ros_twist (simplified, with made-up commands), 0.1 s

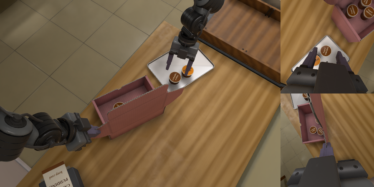R 476 -167 989, 1 49 -87, 100 -2 0, 2. L 372 224 893, 26 -30 -92, -75 -66 1, 65. Base. Camera 708 -153 1721, -34 22 -91, 49 87 2

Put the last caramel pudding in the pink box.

right_twist: {linear: {x: 0.000, y: 0.000, z: 0.000}, angular: {x: 0.00, y: 0.00, z: 0.00}}
right_gripper: {position: 0.005}
left_twist: {linear: {x: 0.012, y: -0.001, z: -0.058}, angular: {x: 0.00, y: 0.00, z: 0.00}}
left_gripper: {position: 0.065}
cmd_vel: {linear: {x: 0.000, y: 0.000}, angular: {z: 0.00}}
